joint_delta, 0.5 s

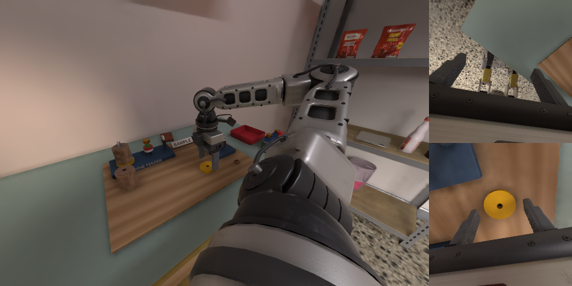R joints 39 113 -41 122 -74 81 -45, 274 -441 45, 0 1 -100, -88 48 0, 74. L joints 146 15 -122 72 -36 98 -135, 429 91 287, 0 0 -100, 0 -100 0, 110. Torso joints 248. Base. Head -65 30. Camera 79 -82 347, 37 -78 -50, -90 -43 0

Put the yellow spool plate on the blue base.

R489491474505476469502500 B500500500
